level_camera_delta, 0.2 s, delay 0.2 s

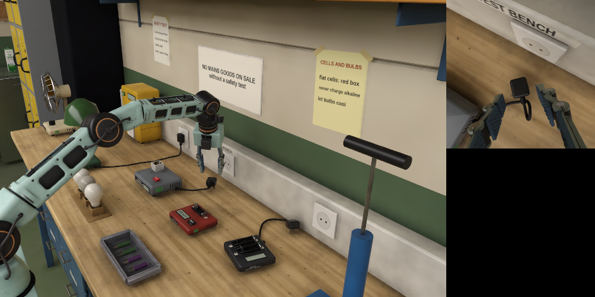R -44 598 1295, 3 95 32, 98 3 -19, 55. Camera 697, 0 37 93, 100 0 0

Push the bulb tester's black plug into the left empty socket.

R500508503499500502500
